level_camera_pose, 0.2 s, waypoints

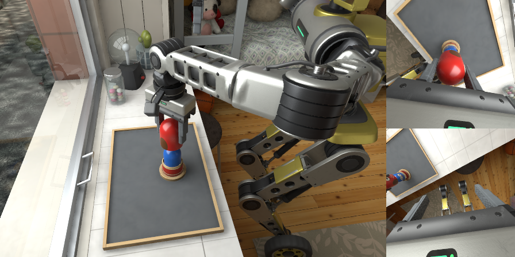R 23 282 792, 0 100 0, 8 0 100, 110. L -43 454 493, 0 100 0, -82 0 57, 58. Base. Camera 612, 2 66 75, 100 -3 0
R506570448500600500508500600110 L489614373500600500418500557058 B500500500

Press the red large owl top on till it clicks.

L489616373500600500418500557044
